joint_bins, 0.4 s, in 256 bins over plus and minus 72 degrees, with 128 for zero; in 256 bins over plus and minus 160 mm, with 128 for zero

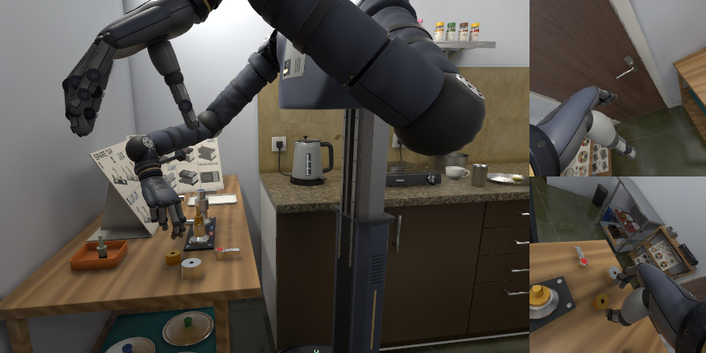R joints 41 21 -63 77 81 -71 -73, 453 -22 91, -1 0 -100, -36 93 0, 49, tips 15 15 124, 24 79 125, 7 79 125, -10 40 66, -22 39 59. L joints 23 51 0 121 50 -97 23, 494 359 376, 0 0 -100, -100 0 0, 96, tips 15 12 123, 21 -106 124, 4 -106 125, -13 -107 122, -28 -104 102. Torso joints 911. Base. Camera 491 762 392, -34 -91 -22, -94 35 -1

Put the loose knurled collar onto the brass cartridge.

129 120 125 109 131 124 104 130 128 128 128 128 128 128 128 128 128 128 128 128 128 128 128 128 128 128 128 128 128 128 255 128 128 128 128 128 128 128 128 128 128 128 128 128 128 128 128 128 128 128
